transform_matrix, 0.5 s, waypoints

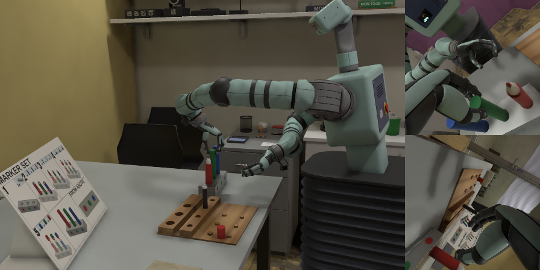R 388 129 96, 90 28 -34, -30 95 0, 44, tips 13 11 104, 20 67 105, 6 68 105. L 529 109 149, 0 3 -100, 92 39 1, 19, tips 13 -21 105, 21 -52 106, 6 -53 105. Base. Camera -231 1541 610, 48 -85 -24, -88 -48 -3
right matrix: -0.328 -0.301 0.896 0.388 -0.103 0.954 0.282 0.129 -0.939 0.001 -0.344 0.096; gripper: 0.044; thumb: 0.013 0.011 0.104; index: 0.020 0.067 0.105; middle: 0.006 0.068 0.105
left matrix: -0.393 0.920 0.004 0.529 0.919 0.393 0.025 0.109 0.022 0.014 -1.000 0.149; gripper: 0.019; thumb: 0.013 -0.021 0.105; index: 0.021 -0.052 0.106; middle: 0.006 -0.053 0.105
base: 0.000 0.000 0.000

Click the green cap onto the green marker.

right matrix: -0.328 -0.301 0.896 0.388 -0.102 0.954 0.283 0.130 -0.939 0.001 -0.343 0.096
left matrix: -0.393 0.919 0.003 0.515 0.919 0.393 0.025 0.133 0.022 0.013 -1.000 0.175; gripper: 0.034; thumb: 0.013 -0.013 0.104; index: 0.020 -0.063 0.105; middle: 0.006 -0.062 0.105
base: 0.000 -0.001 -0.001
